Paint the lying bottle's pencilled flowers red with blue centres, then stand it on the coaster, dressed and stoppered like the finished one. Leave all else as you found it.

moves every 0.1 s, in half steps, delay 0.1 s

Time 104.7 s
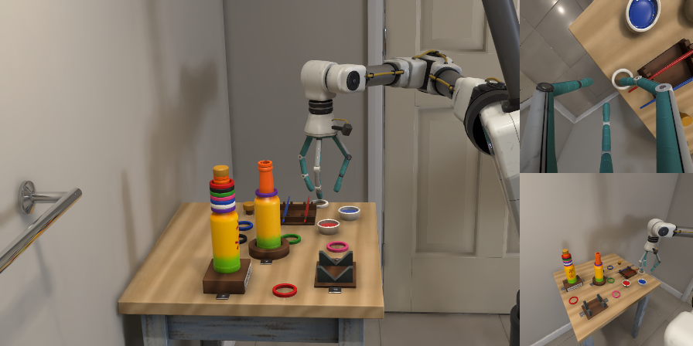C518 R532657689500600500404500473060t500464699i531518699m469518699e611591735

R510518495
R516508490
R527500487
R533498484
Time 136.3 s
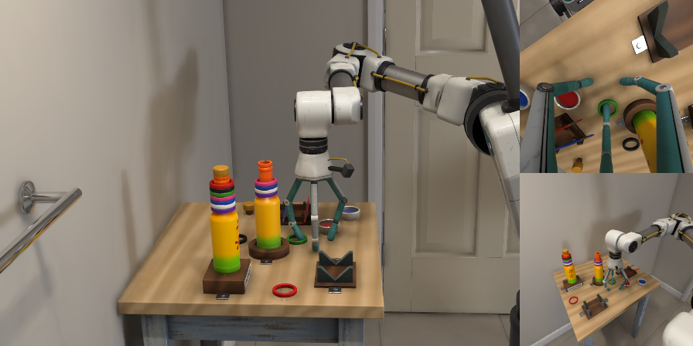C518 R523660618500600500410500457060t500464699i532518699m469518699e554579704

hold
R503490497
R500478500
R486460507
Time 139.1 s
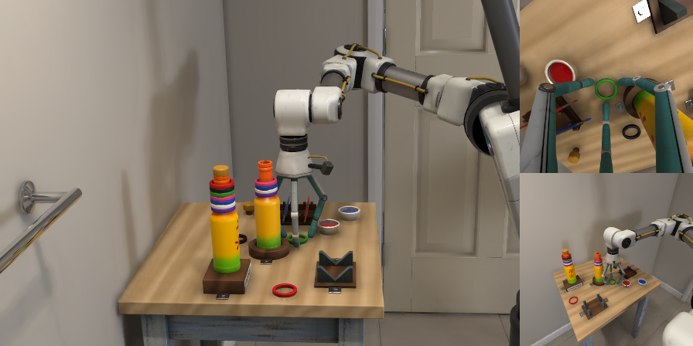C518 R513660624500600500410500457055t500466700i530517699m471517699e555580705

Rt500505500
Rt500505500i496498500m504498500
Rt500505500i496498500m504498500
Rt500505500i496498500m504498500
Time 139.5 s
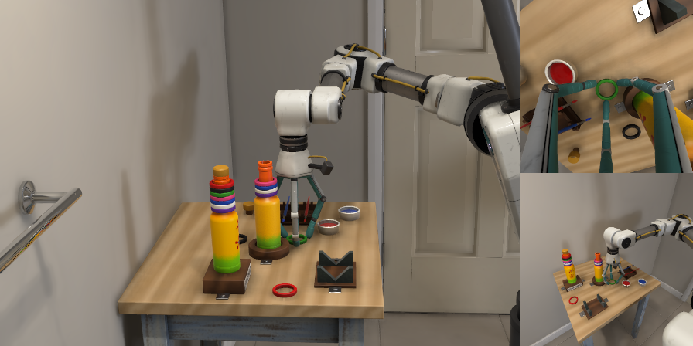C518 R513660624500600500410500457045t500472700i526514699m474515699e555580705

Rt500501500i500501500m504498500
Rt500504499i495497499m505497499
Rt500509497i489494497m511493497
R503500497t500513496i483490495m516491495
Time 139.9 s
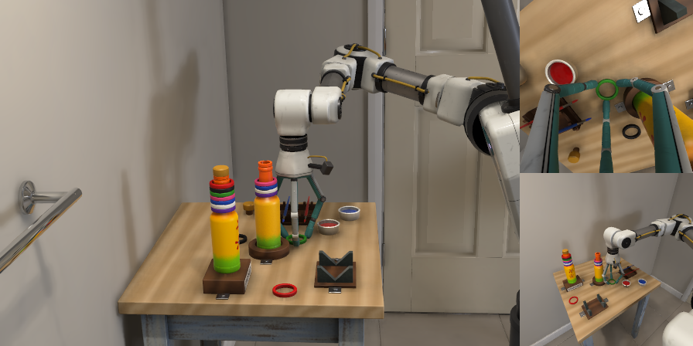C518 R513660624500600500410500457042t500474700i525514699m475514699e555580705

R503498497m516491495
R503488497
R503472497
R500442497
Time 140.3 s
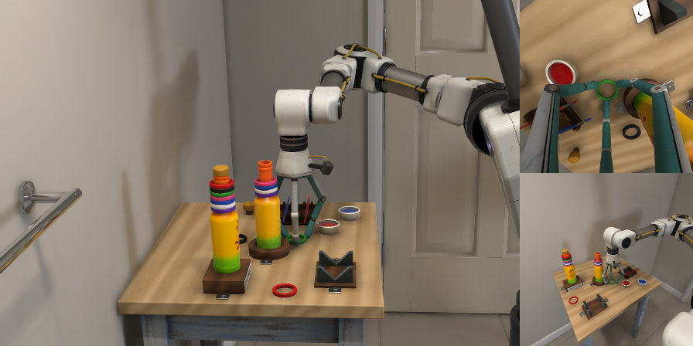C518 R513660624500600500410500457040t500476699i524514699m476514699e555580705

R500414497
R498384496
R498362493e512434486
R497348492e513426482
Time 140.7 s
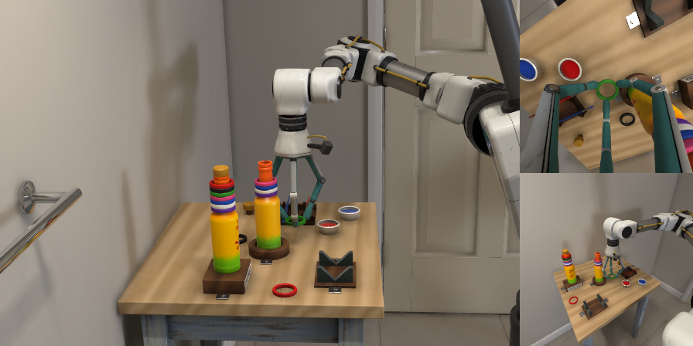C518 R513646624500600500410500457040t500476699i524514699m476514699e556575705

R497344492e514426481
R494344489e508430473
R486348485
R468364467
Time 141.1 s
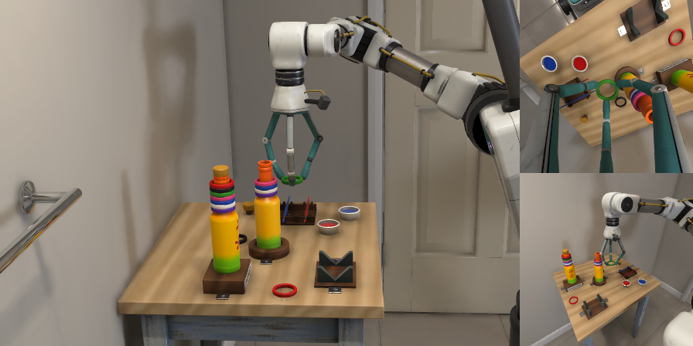C518 R512622623500600500410500457040t500476699i524514699m476514699e558563701

R447386448
R432424432
R426462430e451482414
R444496446
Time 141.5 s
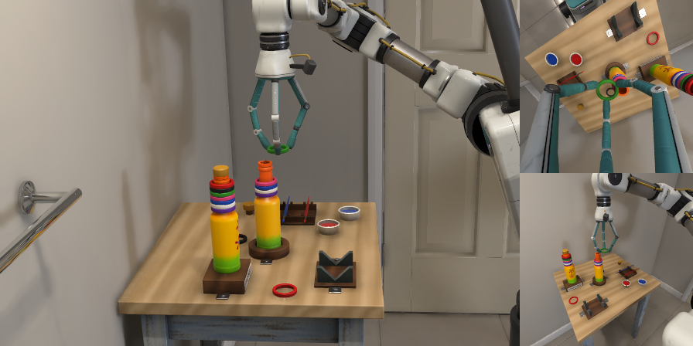C518 R503605615500600500410500457040t500476699i524514699m476514699e554554690

R467514468
R488514487
R498510496
R501506498
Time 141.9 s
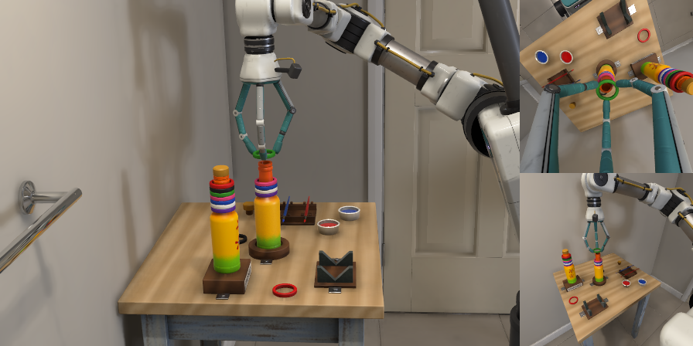C518 R498606610500600500410501457040t500476699i524514699m476514699e549554682

hold
hold
hold
R504504498
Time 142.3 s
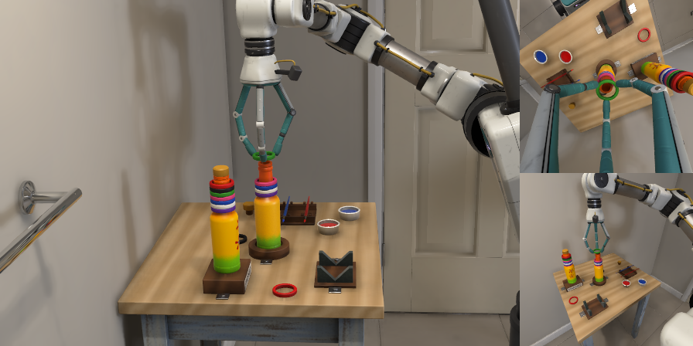C518 R497607610500600500410500457040t500476699i524514699m476514699e549554683

R506512500t500510497m517492495
R506524500
R503534500
R503544500
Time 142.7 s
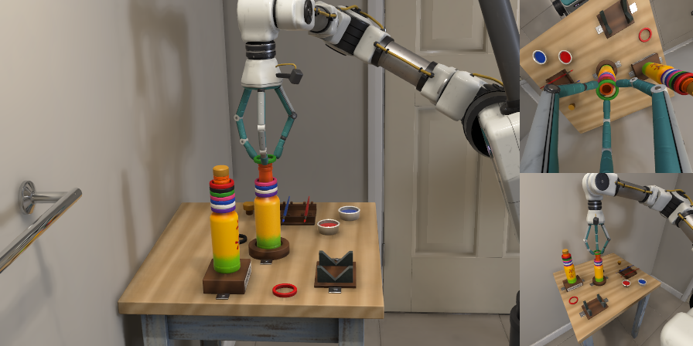C518 R498609610500600500410500457040t500476699i524514699m477515699e549555684

R501550498
R501544498t500510498m515490495
R503534497
hold
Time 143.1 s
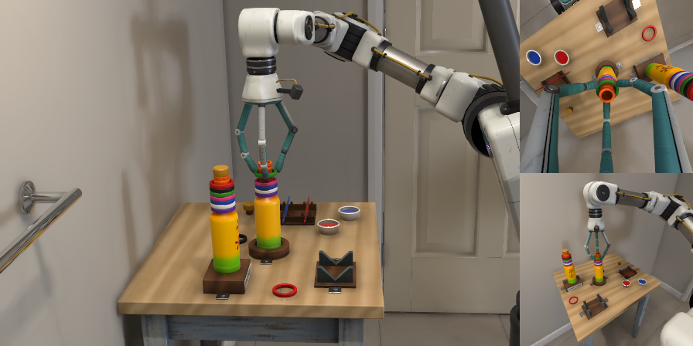C518 R498617610500600500410500457040t500475699i524514699m477514699e548559685

R503508497
hold
hold
hold
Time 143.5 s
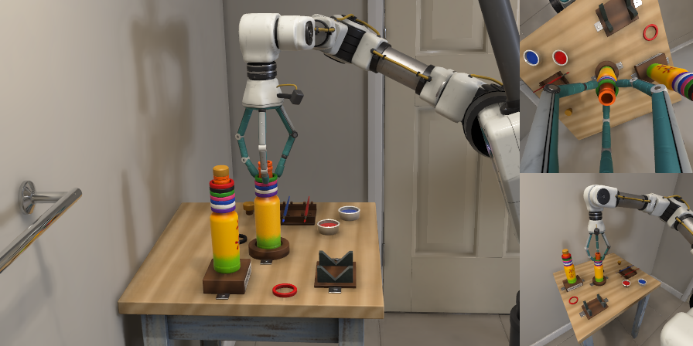C518 R498619610500600500410500457040t500475699i524514699m476514699e548560686

Rt500505499i492496498m508496498
Rt500499500i500500501m500500501
R501496498i501500500m499500500
Rt500499500i501501500m499501500
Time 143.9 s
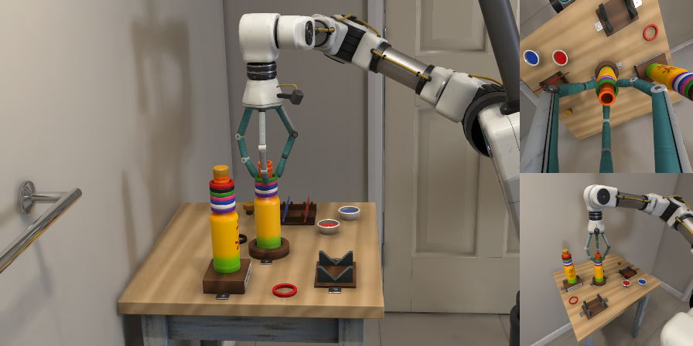C518 R498619610500600500410500457043t500474699i525514700m475514700e548560686

Rt500498500i501501499m499501499
Rt500497500i502501500m498501500
Rt500492500i506503500m494503500
Rt500493500i505503500m495503500
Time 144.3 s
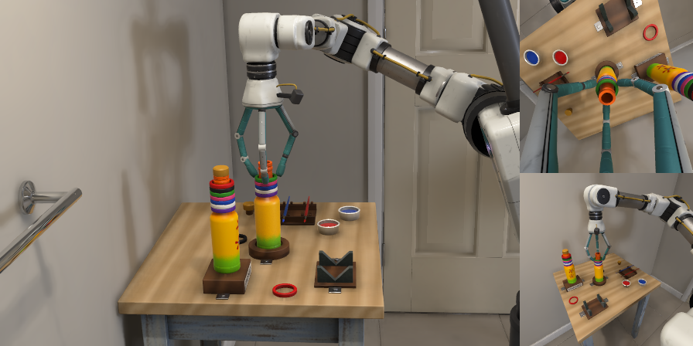C518 R498619610500600500410500457048t500471699i527515699m473515699e548560686

Rt500495500i503502500
Rm499501500
R503492497e501496498
R503480497e504490498
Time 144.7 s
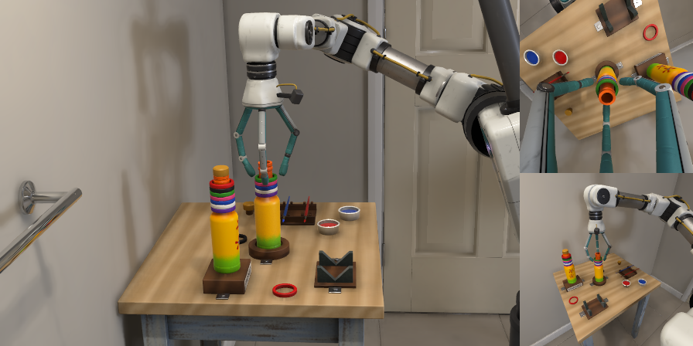C518 R498619610500600500410500457059t500464699i531518699m469518699e548560686

R503452497500496500500e507478492
R503418497500492500500
R495392503500478500500e510462480
R485380514500456500500e517444472
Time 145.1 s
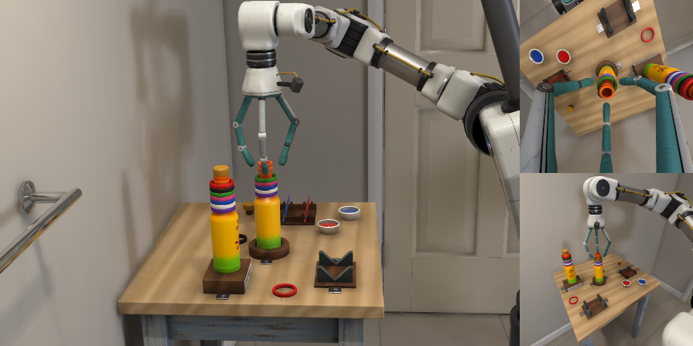C518 R498611610500600500411500455059t500464699i531518699m469518699e549557685

R464394535500436500500e522440474
R437424559500424500500e518454479
R421468575500418500500e506482490
R419514578502416501500
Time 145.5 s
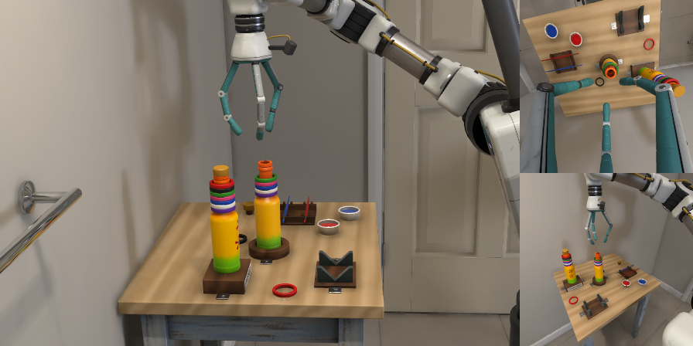C518 R491595616500600500431500428059t500464699i531518699m469518699e552548681

R432560565502416501500
R452596546502416501500
R473626527502416501500e476584540
R487646512502416501500e481586542
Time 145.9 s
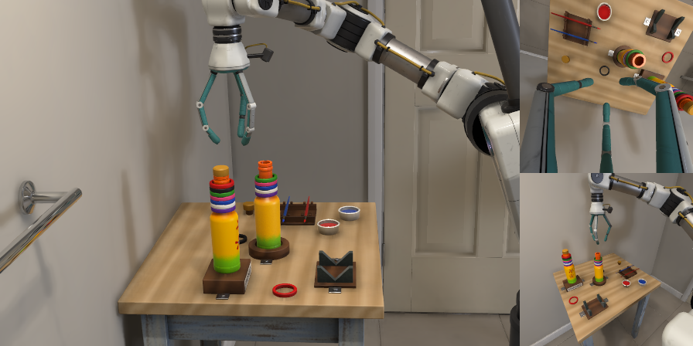C518 R481605627501600500470500405059t500464699i531518699m469518699e550553683

R497658503502416501500e484586539
R501664498500418500500e484594536
R503660497500422500500e486590531
R503650497499432502500
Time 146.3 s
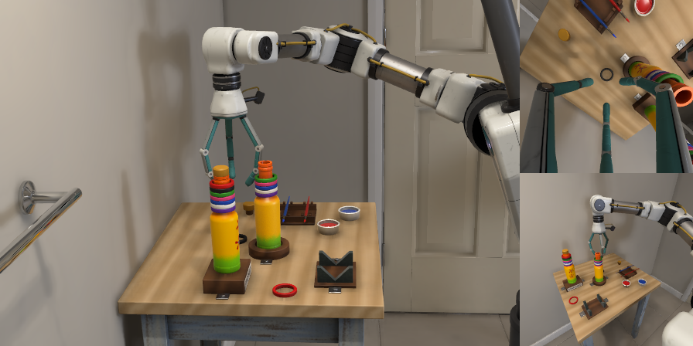C518 R479630628500600501515500401059t500464699i531518699m469518699e547566689

R503622497499448502500
R504588498500468500500
R503552497
R503528497
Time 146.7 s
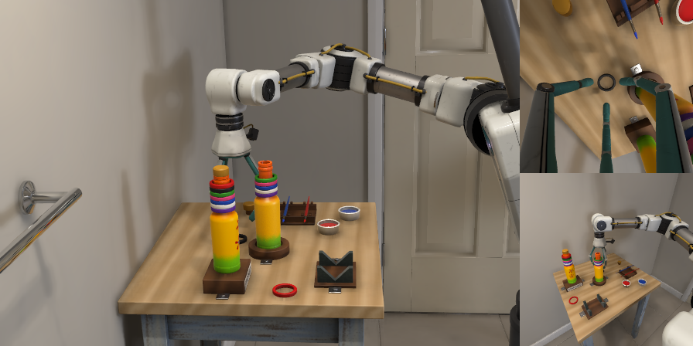C518 R479649628500600500542500409059t500464699i531518699m469518699e545578692

hold
hold
R501500498
hold
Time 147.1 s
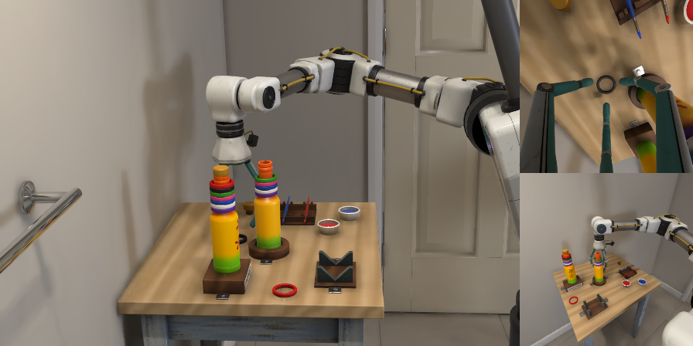C518 R480652628500600500543500410059t500464699i531518699m469518699e545580692

hold
R500506497t500502500i498499500m502498500
R500514497t500506499i492496499m508495499
R501528496t500501500i498499500m502499500
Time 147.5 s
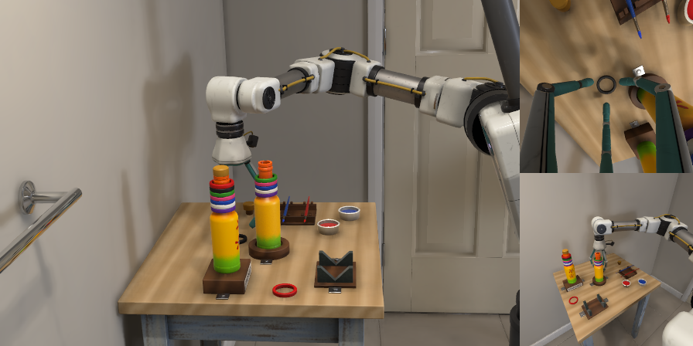C518 R479653628500600500543500410056t500465699i530517699m470517699e545580692

R501536496i501501501m498501501
R503536497m496502501e499520504
R501530498i502501500e499514502
R501518498
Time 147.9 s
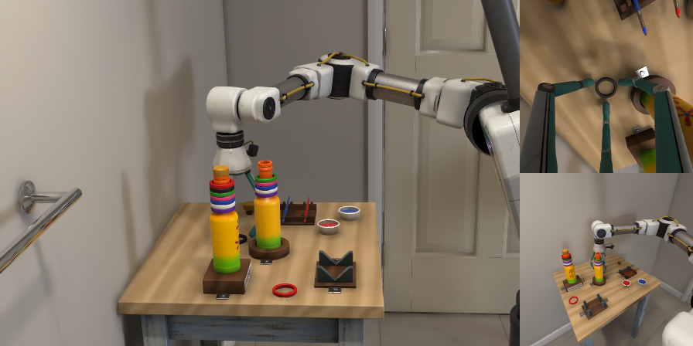C518 R479658628501600500543500410055t500466699i529517700m470517700e544583692

hold
hold
hold
Rm500501500
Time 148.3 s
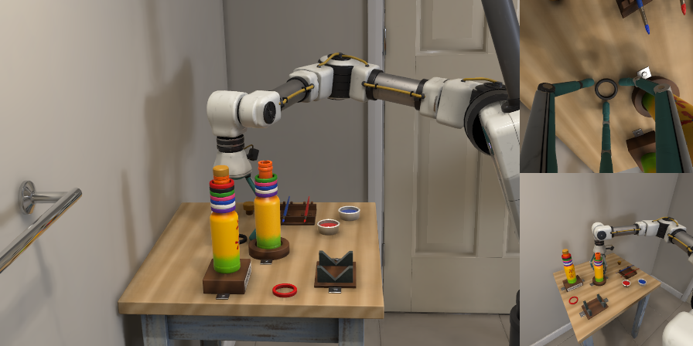C518 R479660627500600500543500410055t500466699i530517699m470517699e544583693

Rt500502500i498499500m502499500
Rt500504500i496498500m504498500
Rt500504500
Rt500504500i496497500m504498500
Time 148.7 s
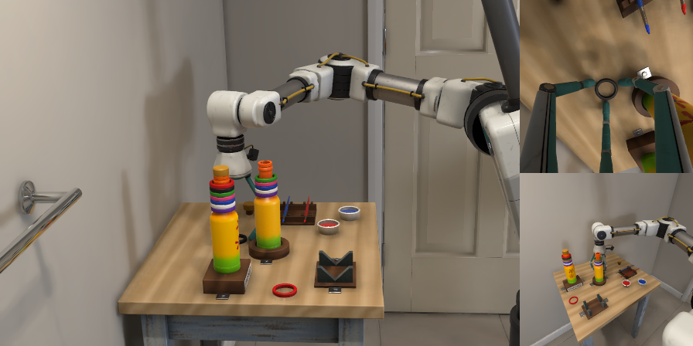C518 R479660627500600500543500410050t500469699i527516699m472516699e544584693

Rt500504500i496497500m504498500
Rt500504500i496498500m504498500
Rt500504500i496498500m504498500
Rt500501500m503499500
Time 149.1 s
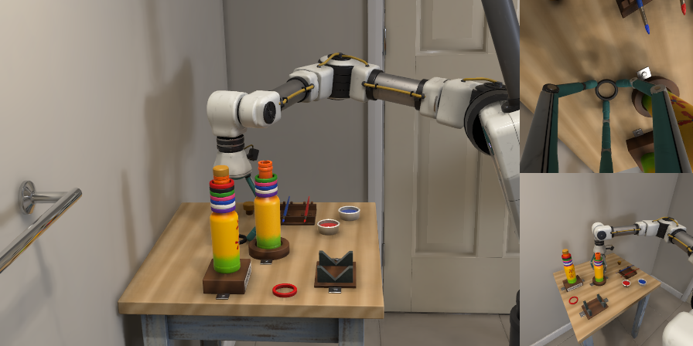C518 R479660627500600500543500410044t500473699i524514700m474515699e544584693

Rt500506499i491495498m509495498
Rt500510497i485491495m515492496
R501498498t500512497i484491495m516491495
R501488498t500511497i485491495
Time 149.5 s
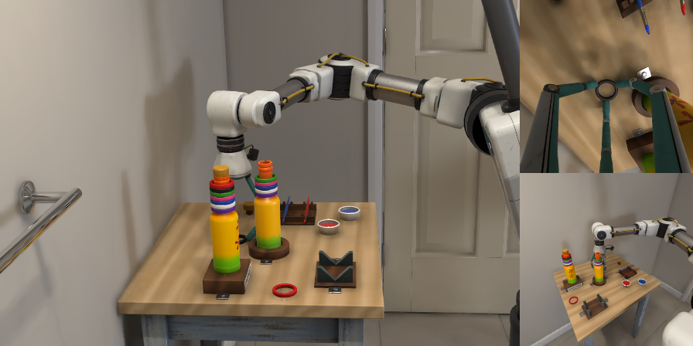C518 R479660628500600500543500410041t500474699i523513699m475514699e544584693

R501474498
R503444497
R505416494
R509386489e508450494
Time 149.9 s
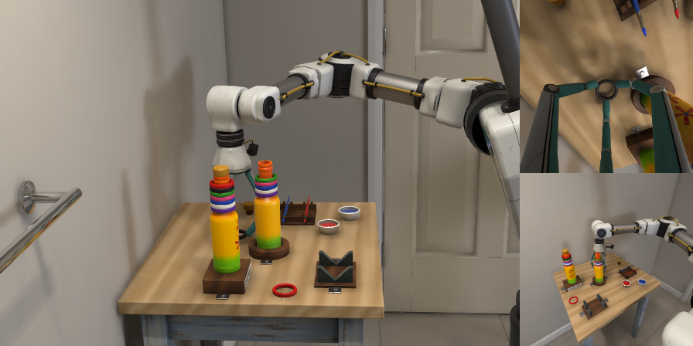C518 R479656628500600500543500410040t500474699i523513699m475514699e544582692

R512364486e509434487
R515352483e509430481
R516346482e510428477
R521348479e511430475
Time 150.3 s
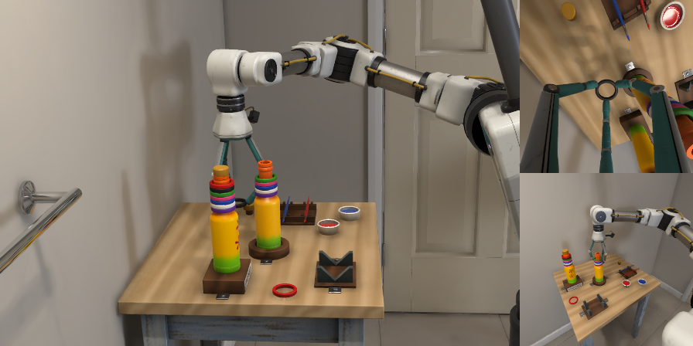C518 R481635626500600500543500410040t500474699i523513699m475514699e546573691

R528352474
R544364456
R560384441
R572420430e510452474
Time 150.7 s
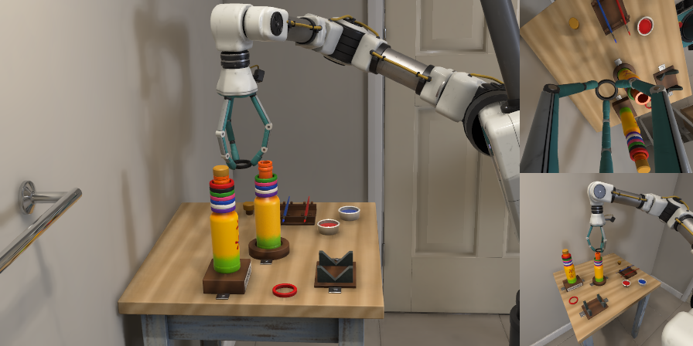C518 R486612621500600500543500410040t500474699i523513699m475514699e548561686

R573458429
R556490445
R537510464
R517514480
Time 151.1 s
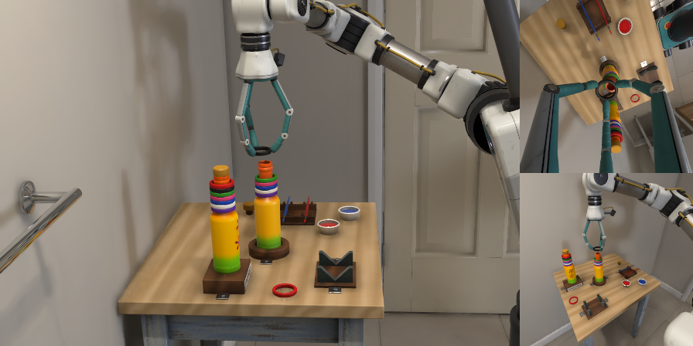C518 R496605612500600501543501410040t500474699i523513699m476514699e549554683

R508510491
hold
hold
hold
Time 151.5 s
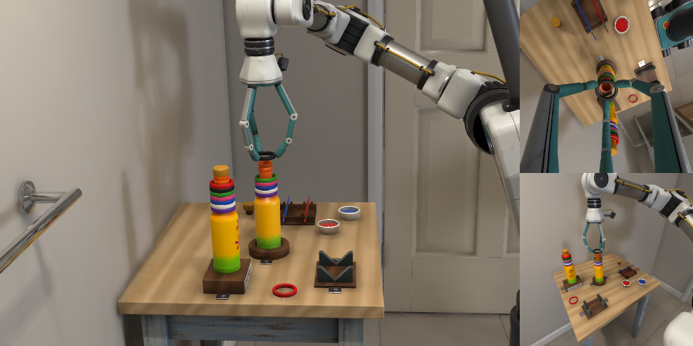C518 R497607610500600500543500410040t500474699i523513699m475514699e549555683

R503504500
R504510501
R504520501
R503530500
